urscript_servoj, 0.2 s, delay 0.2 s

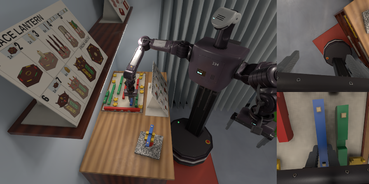R joints 95 73 -125 92 -60 -1 70, 403 -460 838, 0 -1 -100, -63 77 0, 19. L joints 158 37 -148 94 -83 48 123, 458 306 1233, 0 1 -100, 0 -100 -1, 110. Torso joints 767. Base. Camera 981 235 1806, -50 -52 -69, -70 71 -3
servoj([1.6548, 1.2739, -2.1851, 1.6133, -1.0504, -0.0102, 1.2169]) # right
rq_move(211) # right
servoj([2.7532, 0.6375, -2.5881, 1.6380, -1.4488, 0.8397, 2.1444]) # left
rq_move(0) # left
set_torso([0.767])
set_base([0.000, 0.000, 0.0000])

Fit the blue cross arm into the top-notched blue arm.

servoj([1.7097, 1.3138, -2.1516, 1.6546, -1.1369, -0.0145, 1.2150]) # right
rq_move(254) # right
servoj([2.7541, 0.6387, -2.5882, 1.6393, -1.4490, 0.8391, 2.1445]) # left
set_base([0.000, 0.000, -0.0001])
